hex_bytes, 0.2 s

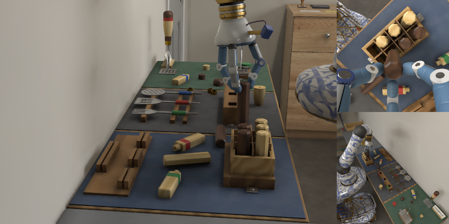R 162 316 1152, 13 99 -11, -97 10 -22, 27, tips 0 -23 147, 20 12 146, -15 9 145. Base. Camera 512, 0 32 95, 100 0 0

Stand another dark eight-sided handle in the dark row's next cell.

7F67F98547D6807816ED28007F280E80580180B7F3808810800800800
